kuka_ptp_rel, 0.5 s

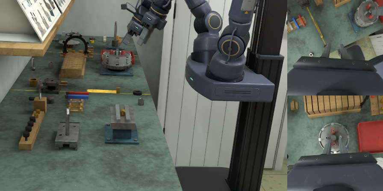R joints -17 36 23 108 -72 49 87, 486 -15 120, 51 -2 -86, -4 -100 0, 24. L joints -27 0 -29 114 -7 45 -33, 428 238 194, 36 -22 -91, -51 -86 1, 30. Torso joints 503. Base. Camera 606 1759 507, -12 -94 -33, -99 11 7

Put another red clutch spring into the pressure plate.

R: PTP_REL {A1 13.22, A2 -2.87, A3 -0.98, A4 -6.35, A5 5.62, A6 -5.55, A7 -20.85}
